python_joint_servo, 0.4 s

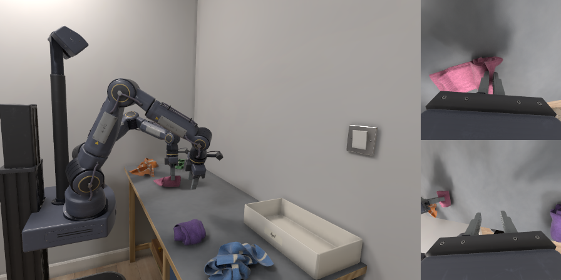R joints -13 23 -39 93 24 71 -27, 458 -268 910, 4 47 -88, -8 -88 -47, 44. L joints 22 52 54 94 -56 70 41, 491 98 817, -1 -12 -99, -18 -98 12, 8. Torso joints 409. Base. Camera 87 -1167 1231, 44 89 -14, 90 -44 4
right.servo_j([-0.231, 0.409, -0.675, 1.625, 0.420, 1.233, -0.477])
right.gripper.move(0.044)
left.servo_j([0.378, 0.912, 0.935, 1.635, -0.986, 1.216, 0.714])
left.gripper.move(0.008)
torso.move(0.409)
base.move(0.000, 0.000, 0.000)

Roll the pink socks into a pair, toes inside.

left.servo_j([0.608, 0.888, 1.045, 1.683, -0.848, 1.098, 0.659])
left.gripper.move(0.005)
